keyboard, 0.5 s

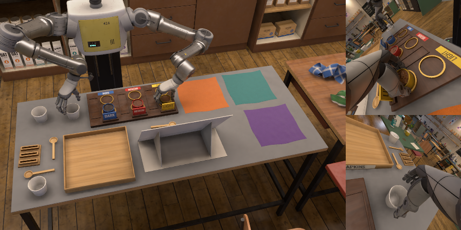R -486 1323 1255, 0 100 0, -58 0 -81, 96, tips 10 -5 134, 25 107 136, 7 107 136, -11 108 131. L 2 1364 1362, 0 100 0, 97 0 25, 53, tips 12 -13 134, 25 -81 135, 7 -85 135, -11 -80 131. Base. Camera 2231, 3 74 67, 100 -3 0

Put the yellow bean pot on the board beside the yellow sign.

R> x1 L> z11 thumb -1 23 2 index 1 -15 2 middle 0 -12 1 ring 0 -8 0
